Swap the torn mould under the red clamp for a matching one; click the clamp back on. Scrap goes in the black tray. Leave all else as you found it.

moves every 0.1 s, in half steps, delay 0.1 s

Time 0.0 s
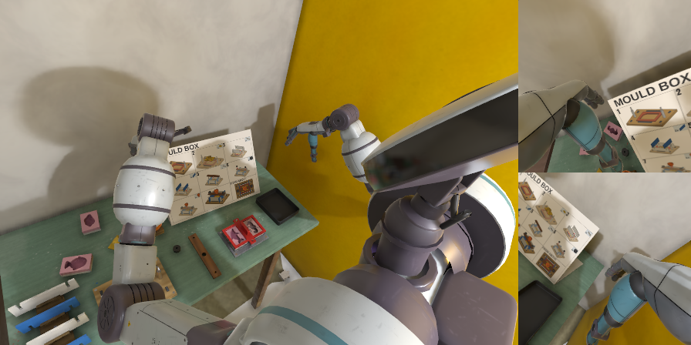C542 R567672485500600500428500569119t521486652i530630654m506630655e653682403 L424667433500600501572501431119t521513652i530370654m506370654e447668313

hold
L505500490t500497501i500503501m500504500
L510502475500502500500t500493501i500507501m500507500
L522508450500504500500t500490501i500510501m500510500
L536512427499508499500t500490500i500510500m500510500
L552518420499516499500t500490500i500509500m500511500
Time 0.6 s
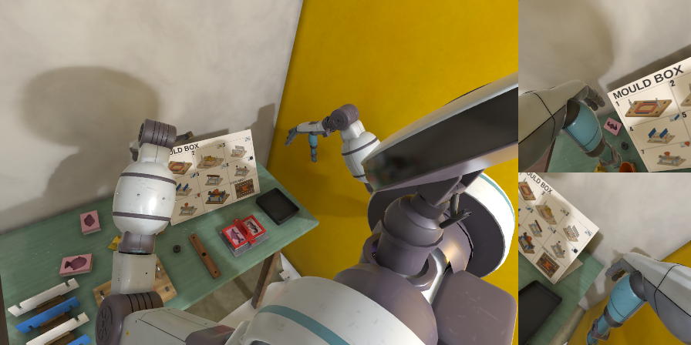C542 R567673485500600500428500569119t521486652i530630654m506630655e653682403 L427668426499600501571501429105t522504653i530380655m506379654e447671309

L566522430499526499500t500490500i500510500m500511500
L570528453497534500500t500489500i500510500m500511500
L568530476497538500500t500489500i500510500m500511500
L567528493499540499500t500489500i500510500m500511500
L565528498500540497500t500490500i500511500m500511500e500508476
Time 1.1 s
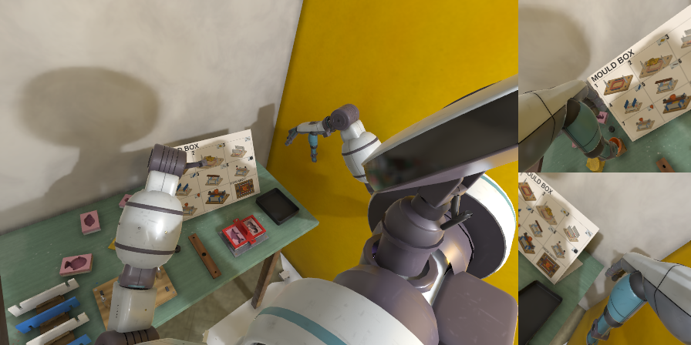C542 R567672485500600500428500569119t521486652i530630654m506630655e653682403 L445675413499600500546501411068t522486653i530398655m506398654e449680292

L564528496500540497500t500490500i500511500m500510500e500506479
L564528496499540499500t500491500i500511500m500510500
L565526498499540499500t500491500i500506500m500505500
L564526499500540497500t500492500i500506500m500505500
L565528498500540497500t500497500m500504500
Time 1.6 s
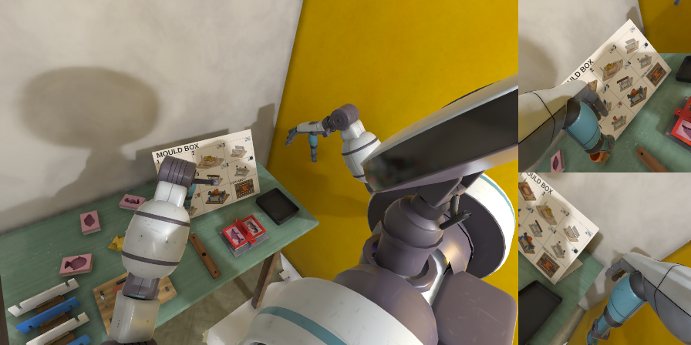C542 R567672485500600500428500569119t521486652i530630654m506630655e653682403 L462682412499600500512500401041t522472653i530412655m506411654e449682287

L564528496500540497500t500497500
L564528496500540497500t500495499i500505499
L562528497500540497500t500499500i500501500m500501500
L564526499500540497500
L565526498499540499500t500501500i500498500
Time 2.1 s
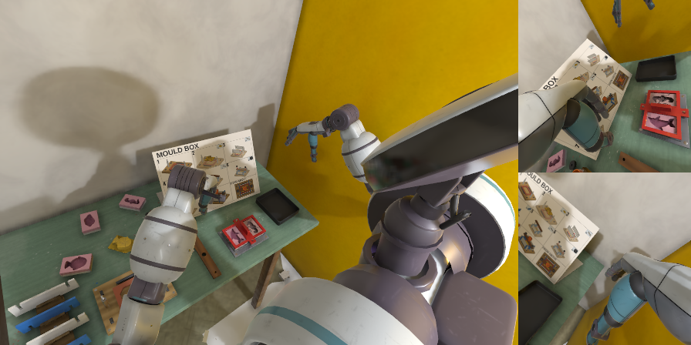C542 R567672485500600500428500569119t521486652i530630654m506630655e653682403 L479689411500600500477500403033t522469653i530416655m506415654e451683286

L565526498500540500500
L564528499501538499500
L562528497500538497500
L564526496499540499500
L564526496499540499500
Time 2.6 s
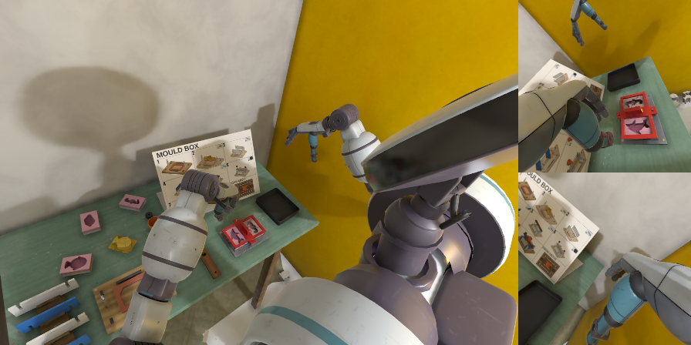C542 R567672485500600500428500569119t521486652i530630654m506630655e653682403 L496696410499600500444500417034t522469653i530415655m506415654e452684290

L564526499500538497500
L562530497500538497500
L558534496500536500500
L543536496500526500500
L523536498499514499500
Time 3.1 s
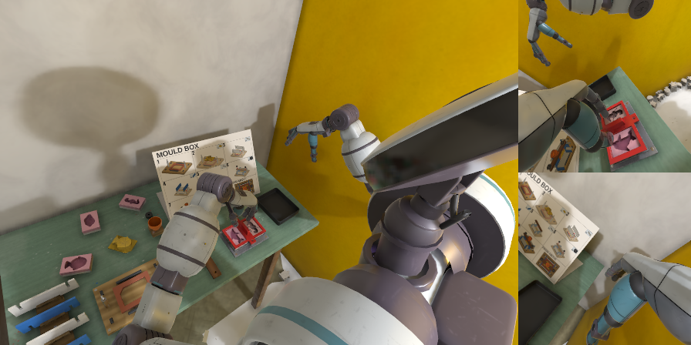C542 R567672485500600500428500569119t521486652i530630654m506630655e653682403 L510703410499600500422500437034t522469653i530415655m506415654e455684294

L507528499
hold
L500502500
hold
Lt500501500
L500510503t500497500i500503500m500504500
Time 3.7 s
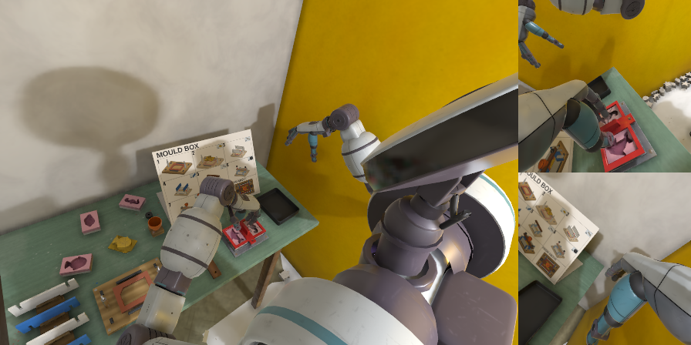C542 R567672485500600500428500569119t521486652i530630654m506630655e653682403 L512708409500600500420500440034t522469653i530415655m506415654e456685295

L503524506i500502500m500501500
L505534506t501486497i500509498m500504498
L505534506t500499500i500502500m500502500
L504524504t500498500i500502500m500502500
L503512503t501491498i500506498m500504499
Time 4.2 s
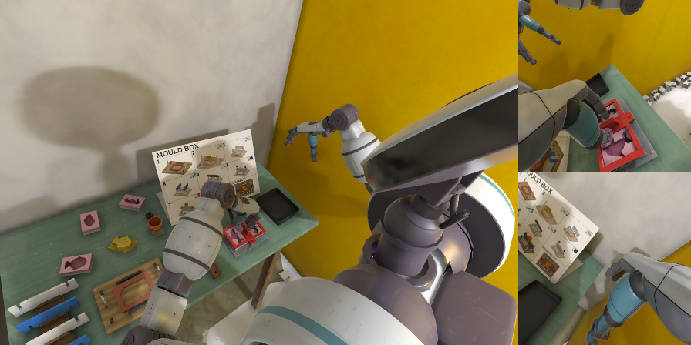C542 R567672485500600500428500569119t521486652i530630654m506630655e653682403 L513714411500600499420500440022t522462652i530420654m506419654e458687294

Lt500501500i500501500m500501500
Lt499505501i500497501m500499501
Lt499508502
Rt500503501i500497501m500496500 Lt499500502i500501501m500502501
Rt500504501i500495501m500495500 Lt500496500i500504500m500505500
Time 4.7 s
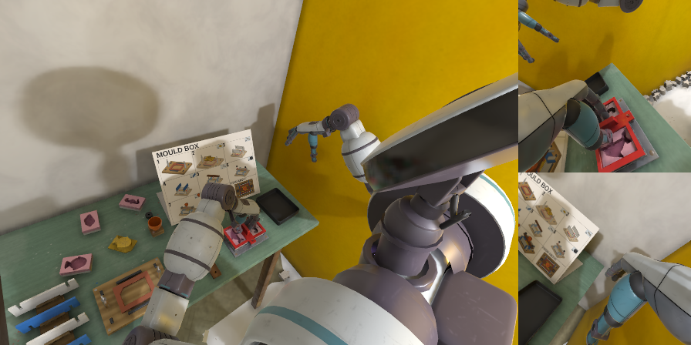C542 R567672485500600500428500569119t521487652i530629654m506630655e653682403 L513715411500600500420500440025t521465653i530420654m506419655e459687294

Rt500505501m500495500 Lt500494500i500505500m500505500
Rt500504501i500495500m500495500 Lt500494500i500505500m500506500
Rt500504501i500498500m500499500 Li500505500m500505500
Rt500513502i500493501m500496500 Lt500495500i500505500m500506500
Rt500501500i500501500m500499500 Lt500500499i500506500m500501500
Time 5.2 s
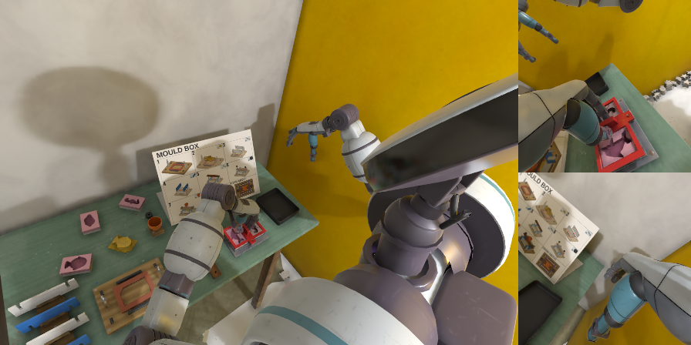C542 R567672485500600500428500569109t521494654i530622655m506623654e653682403 L513715411500600500420500440010t521458654i530427655m506427655e459687294

Rt500505501i500495501m500496500 Lt501492497i500505498m500503498
Rt500495498i500502499m500499500 Lt502478492i500513494m500507496
Rt500502500i500498500m500498500 Lt504466486i499520490m500511494
Rt500509501i500495501m500496500 L499492499t504465485i499521490m501512494
Rt500497500i500502500m500501500 L500482500
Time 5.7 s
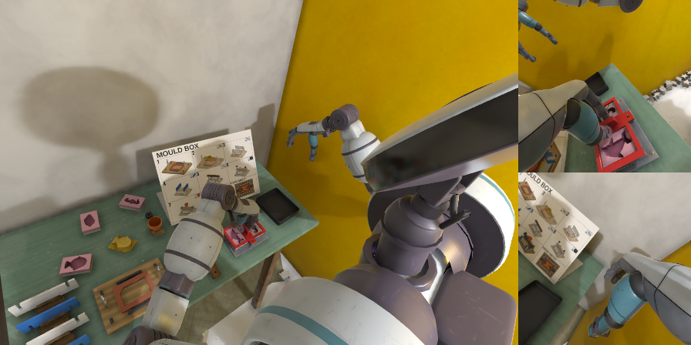C542 R567672485500600500428500569101t522498654i530619655m506620654e653682403 L513715411500600500420500440006t521455653i529429654m505429654e459687294

L499470501
Rt500493498 L500466500
L497452497i500522491
L493430495500498500500
L477420480500496500500
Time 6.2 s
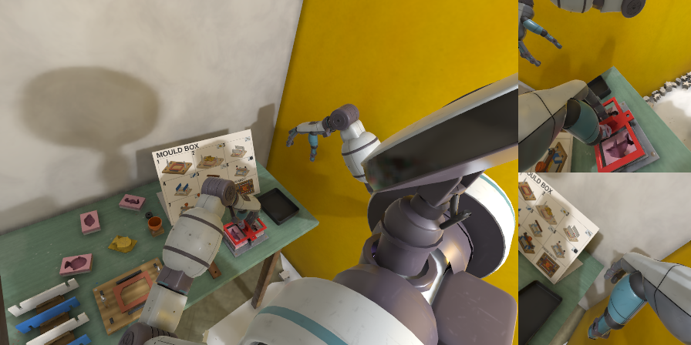C542 R567672485500600500428500569105t522495653i530621655m506621654e653682403 L512706411500600500420500440006t521455652i529429654m506428654e456684297

L454426458500492500500
R495504491 L432446437500488500500e461486439
R484508477500502500500 L419466425499488499500e462490416
R470516457 L413482419499486499500
R458524438500504500500 L412484421497486500500
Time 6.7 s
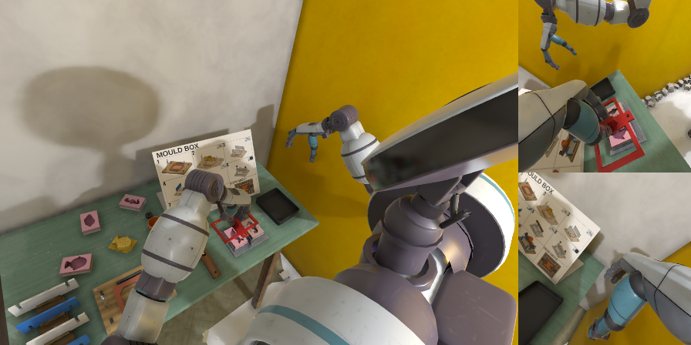C542 R565674482500600500428500570106t522495653i530621655m506621654e652684401 L498691397500600501426501433006t521455653i530429654m506428654e446680280

R449534425500506500500 L415486421497486500500
R443536416500506500500 L415484421499486501500
R441536413500506500500 L415484421499486501500
R441536413499506499500e471536459 L415482421500486500500
R441538413499504499500 L415484421499486499500
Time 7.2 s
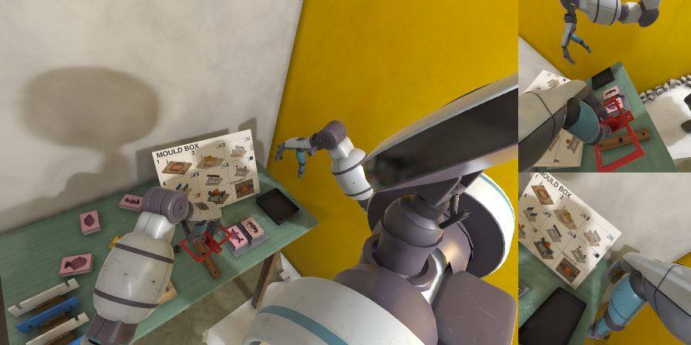C542 R553681464500600501432499573106t522495653i530621655m506621654e649690392 L478687378500600500434500425006t521455653i530429654m506428654e439675259

R439538415500504500500 L413486422497486500500
R442538415500506500500 L413484422499486501500e491458400
R442538415500506500500 L416482422500486500500
R441536413500504500500 L418484421499486499500
R441538413500504500500 L415484421497486500500
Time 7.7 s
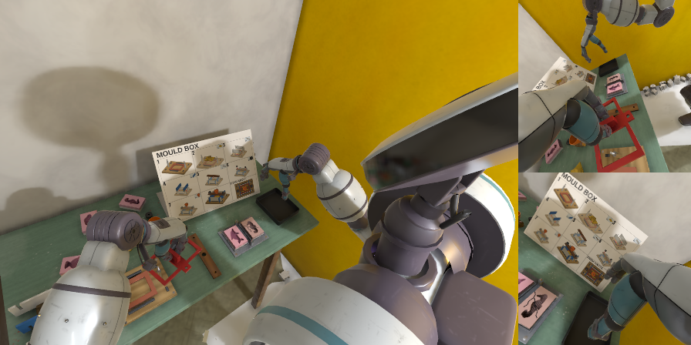C542 R538691442500600500436500576106t522495653i530621655m506621654e641699381 L455683358500600501444500417006t521455653i530429654m506428654e436664232

R441538413500506500500 L415484421499486501500
R442538415499506499500 L415484421500486500500
R449544425500504500500 L417484424500486500500
R460556441500504500500 L421486428500488500500
R475558463 L436488442499490501500
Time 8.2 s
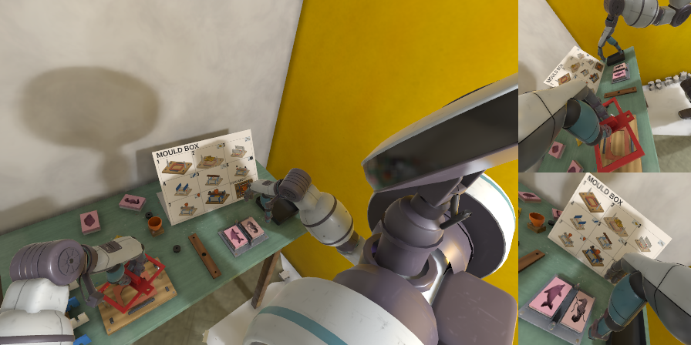C542 R523701421500600501439500579106t522495653i530621655m506621654e632706368 L433678337500600500455501411006t521455653i530429654m506428654e436647207

R488548484 L454492458499492501500
R496530496 L474496477
R500514500
L499498499
hold
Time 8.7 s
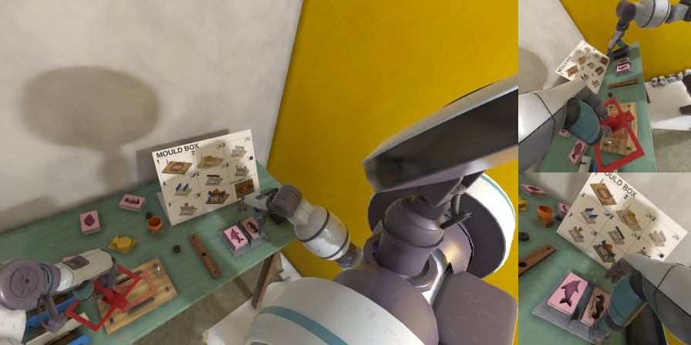C542 R520712416500600500440500580106t522495653i530621655m506621654e633707361 L423677328500600500460500408006t521455653i530429654m506428654e438637198

Rt500502500i500501499 Lt505468486i499522490
R506506500t500505500i500498499m500496500 Lt504471488i499520491m500511495
R513516502i500496500m500495500 Lt504473489i500519492m500510495
R514530504t500504501i500498501m500499500 Lt504475490i501518493m500509496
R511540503t500509501i500493501m500497500 Lt503476491i501517493
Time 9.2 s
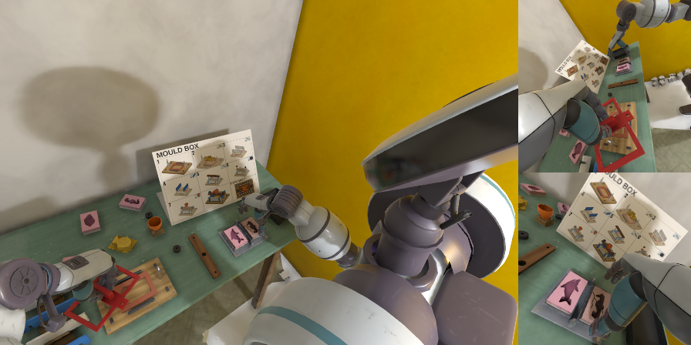C542 R521714416500600500440500580098t522500653i530619655m506617654e636706359 L423677328500600500460500408006t521455653i529429654m506429654e438637198

R506540503t499500500i500498500m500499500 L500500500t503477491i500516493m501508496
R503534500 Lt503478492
R500522500 Li499515494
Rt500498500
Lt502479492
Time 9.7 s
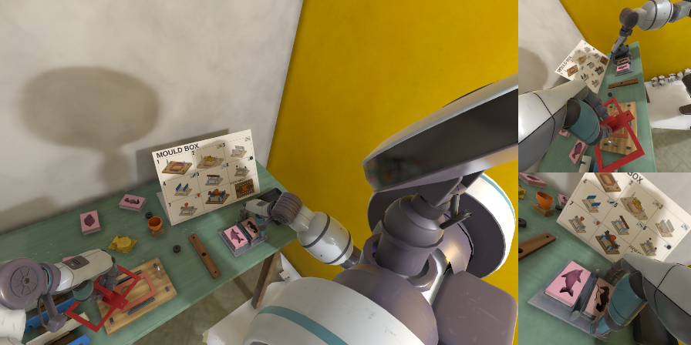C542 R522722416500600500440500580096t521500653i530616655m506616654e639706356 L423677328500600500460500408006t522455653i530429654m506428654e438637198

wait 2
Rt500503500i500497500m500496500
Rt500504500i500496500m500495500
Rt500504500i500496500m500495500
Rt500504500i500496500m500495500
Rt500504500i500496500m500495500
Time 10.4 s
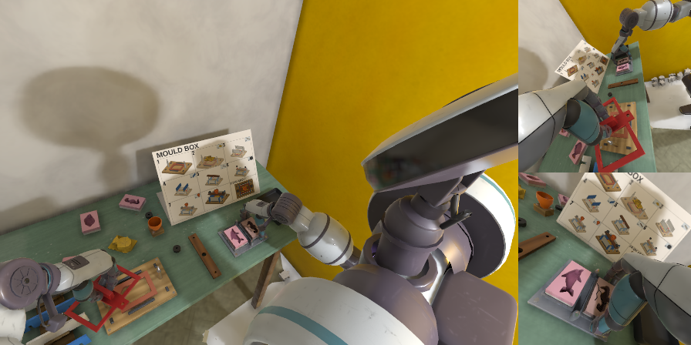C542 R522722416500600500440500580088t521504653i530612655m506611654e639706356 L423677328500600500460500408006t522455653i530429654m506428654e438637198

Rt500504500i500496500m500495500
Rt500499500i500496500m500495500
Ri500496500m500501500
Ri500496500m500501500
Rt500501500i500501500m500499500
Rt500511500i500495500m500495499
Rt501521500i500489500m500492499
Rt501525499i500485499m500491499
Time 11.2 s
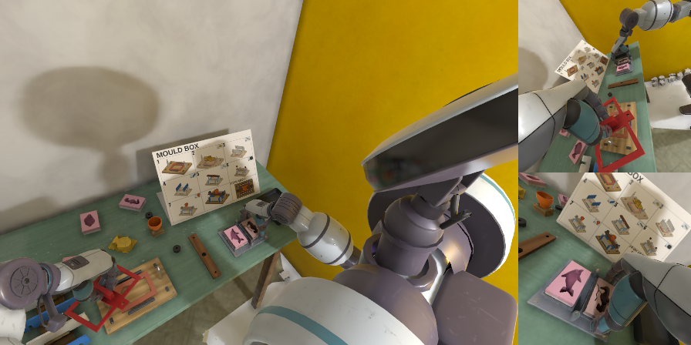C542 R522722416500600500440500580080t521506653i530606655m506606654e639706356 L423677328500600500460500408006t522455653i530429654m506428654e438637198

hold
R500490500t501524498i500484499m500490499
R500472500
R501444501
R504418507
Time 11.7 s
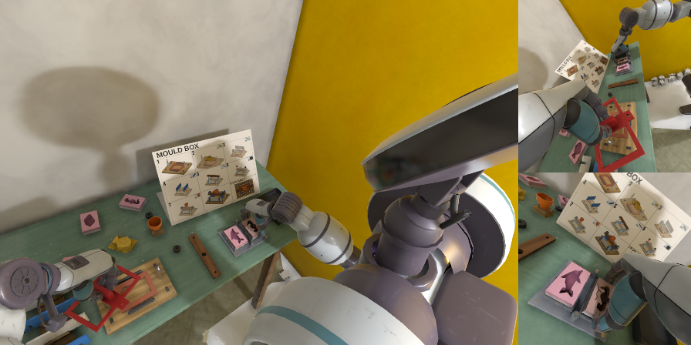C542 R522718416500600500440500580076t521509653i530605655m506605654e637706358 L423677328500600500460500408006t522455653i530429654m506428654e438637198

R523418528
R544438555499498499500
R563466575499496499500
R571486587500496500500
R573498587500496500500
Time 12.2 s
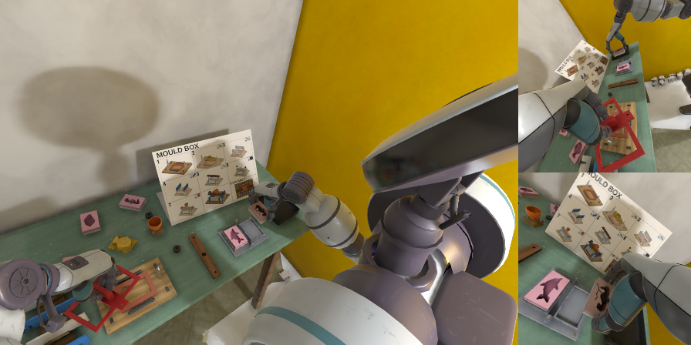C542 R532703428500600500439500579076t521509653i530605655m506605654e642702369 L423677328500600500460500408006t522455653i530429654m506428654e438637198

R573500587500496500500
R564514577
R552536564
R533548540500500500500
R517544519
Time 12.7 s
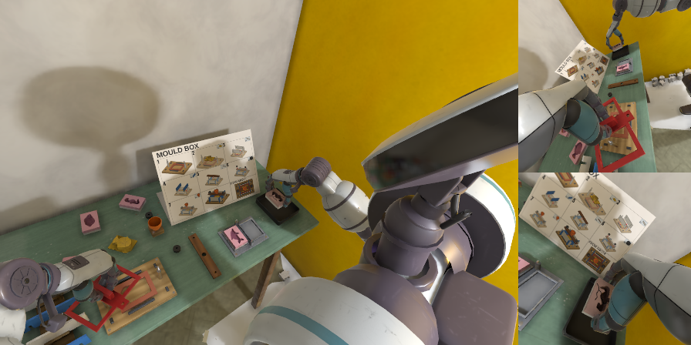C542 R548708448500600500437500577076t521509653i530605655m506605654e655696372 L423677328500600500460500408006t522455653i530429654m506428654e438637198

R504528504
R500512500
hold
hold
R506512500500498500500
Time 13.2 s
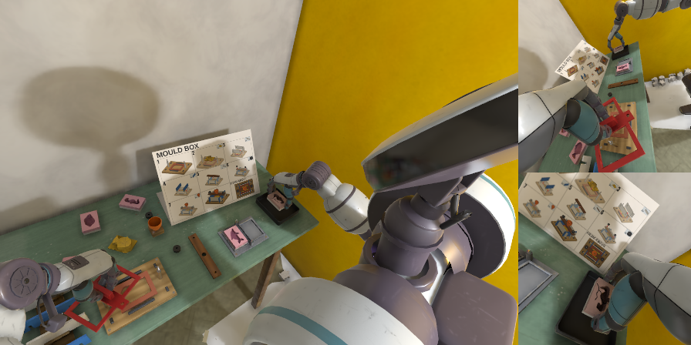C542 R549713449500600500437500577076t521509653i530605655m506605654e656696370 L423677328500600500460500408006t522455653i530429654m506428654e438637198

R508524500
R508534500
R506538500
R503538500
R500530500
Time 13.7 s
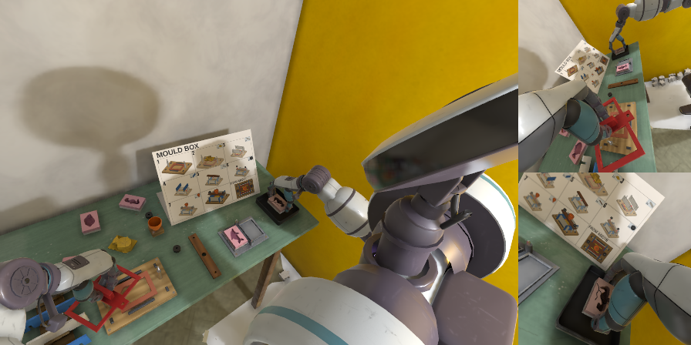C542 R551720449500600500436500577076t521509653i530605655m506605654e658696366 L423677328500600500460500408006t522455653i530429654m506428654e438637198

hold
R500504500
Lt502480493m500508497
hold
Rt501517499i499488499m500493499
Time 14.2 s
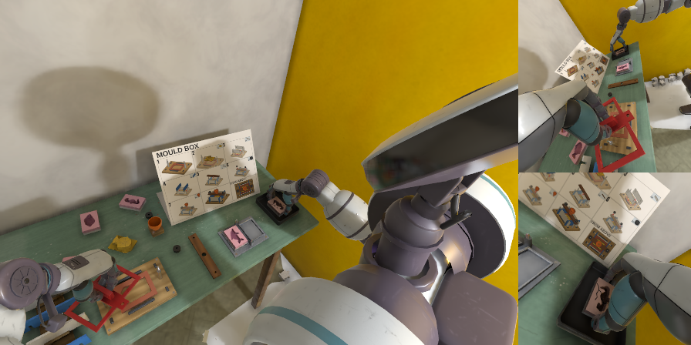C542 R551723449500600500436500577076t521509653i530605655m506605654e658696365 L423677328500600500460500408006t522455653i530429654m506428654e438637198

Rt500506500i500496500m500498500
Rt500499500i500501500m500501500
hold
Ri500501500m500501500
Rt500501500
Rt500498500i500502500m500502500
Rt500494500i500507500m500507500
Rt500494500i500508500m500508500
Rt500498500i500504500m500504500
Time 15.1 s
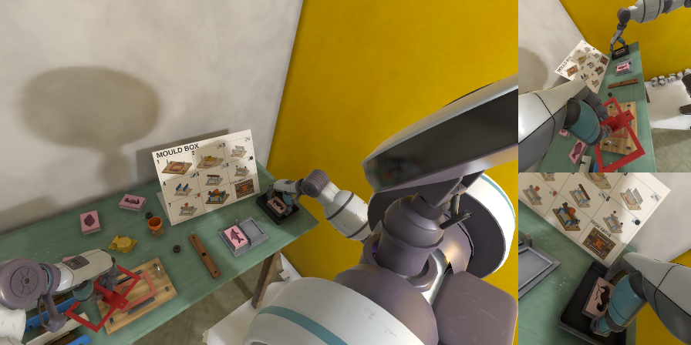C542 R551723449500600500436500577086t521503653i530610655m506610654e658696365 L423677328500600500460500408006t522455653i530429654m506428654e438637198

R500496500t500501500
R500482500
R500462500m500499500
R496432498
R489412497500498500500
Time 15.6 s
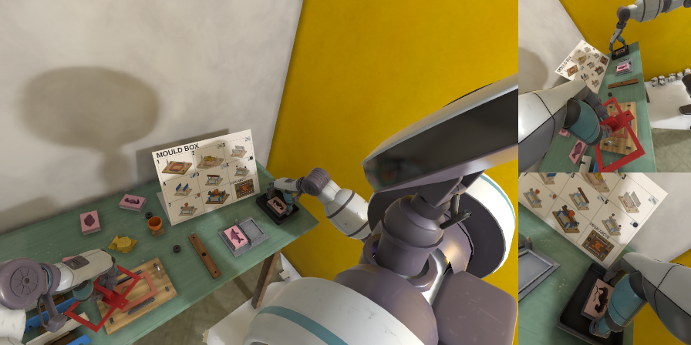C542 R551718449500600500436500577092t521502653i530614655m506614654e658695368 L423676328500600500460500408006t522455653i530429654m506428654e438637198

R467408484503496500500
R441422470504492499500
R416450458504490499500
R401478450504488499500
R395494447504488499500
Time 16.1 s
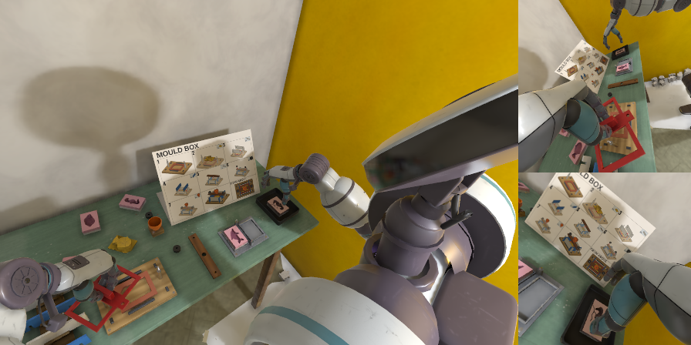C542 R537699443500600503432498573092t521502653i530614655m506614654e646697380 L423676328500600500460500408006t522455653i530429654m506428654e438637198

R396498448506488497500
R398498447506488497500
R398500447506486500500
R397498445506486500500
R395498447504488499500
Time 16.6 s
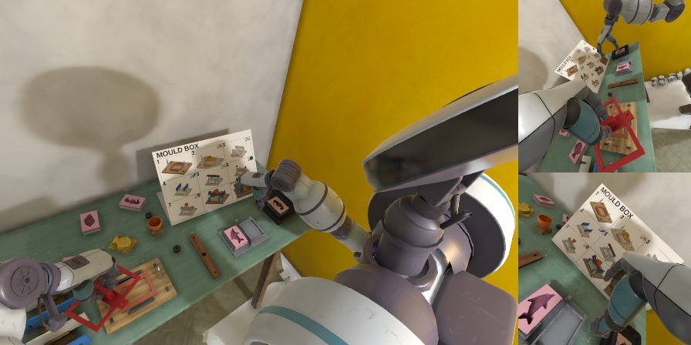C542 R510699429502600509424496565092t521502653i530614655m506614654e623703384 L423677328500600500460500408006t522455653i530429654m506428654e437637198

R395498447504488499500
R398500447506486500500
R398500447507486499500
R398500447506488497500
R398498447504488499500 Lt501480493
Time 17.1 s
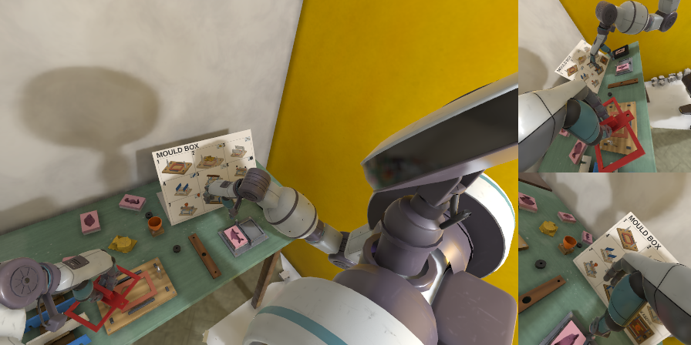C542 R483699416503599514417494556092t521502653i530614655m506614654e598705384 L423677328500600500460500408006t522455653i530429654m506428654e437637198

R398498447506488500500e414494500
R396498448507486499500e421478531
R395498452506486497500e422462557
R391498463506486497500e419454565
R389500473504486499500e416446565
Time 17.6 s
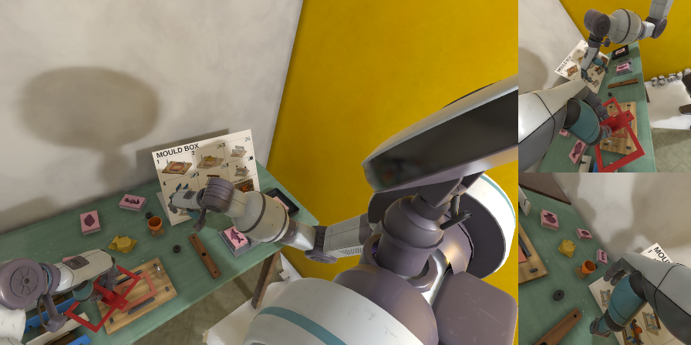C542 R456699403504598520411494546092t521502653i530614655m506614654e575698393 L423676328500600500460500408006t521455653i530429654m506428654e438637198

R389502487506484497500e414450548
R388498504506484497500e414454527
R391500520506484497500
R396498537506484497500
R404500557506484497500
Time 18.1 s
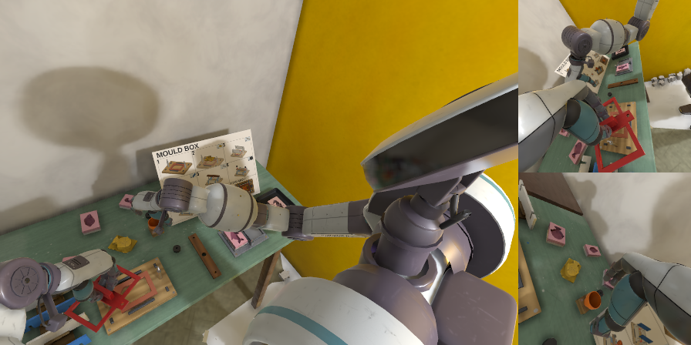C542 R428699403505596527406496533092t521502653i530614655m506614654e552685400 L423677328500600500460500408006t521455653i530429654m506428654e437637198

R413500573506484497500
R422500584506484497500
R432500591504486499500
R439504593504488499500
R444512591504488499500e463450525
